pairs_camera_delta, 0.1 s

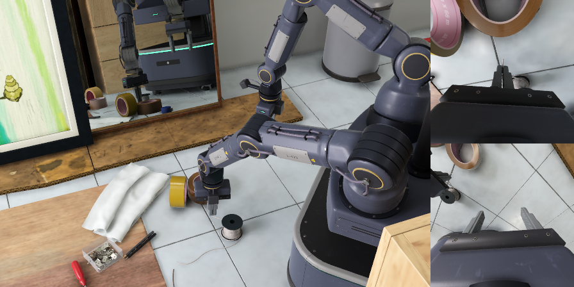R 166 -50 1901, -1 75 66, 42 -60 69, 82. L -9 219 1908, 0 75 66, 100 -6 7, 2. Camera 1465, 1 -75 -66

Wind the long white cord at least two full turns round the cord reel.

R: position x=+0 y=+0 z=+0 rotation rx=+0.1 ry=+0.0 rz=+0.0 | L: position x=-36 y=+25 z=-29 rotation rx=+0.1 ry=-0.2 rz=+0.3 grip=+2
